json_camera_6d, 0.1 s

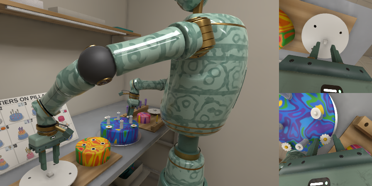R -65 149 1122, -22 96 16, -25 -21 94, 46. L -322 252 620, -6 98 21, -51 15 -85, 36. Base. Camera 1292, 6 -98 -21
{"right": {"position": [-0.065, 0.149, 1.122], "rotation": [-0.944, -0.166, -0.285, -0.248, -0.214, 0.945], "gripper": 0.046}, "left": {"position": [-0.322, 0.252, 0.620], "rotation": [0.861, 0.154, -0.486, -0.506, 0.154, -0.848], "gripper": 0.036}, "base": [0.000, 0.000, 0.000]}

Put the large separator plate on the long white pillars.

{"right": {"position": [-0.065, 0.143, 1.120], "rotation": [-0.944, -0.168, -0.285, -0.248, -0.214, 0.945], "gripper": 0.046}, "left": {"position": [-0.324, 0.257, 0.621], "rotation": [0.861, 0.154, -0.486, -0.506, 0.154, -0.848], "gripper": 0.036}, "base": [0.000, 0.000, 0.000]}
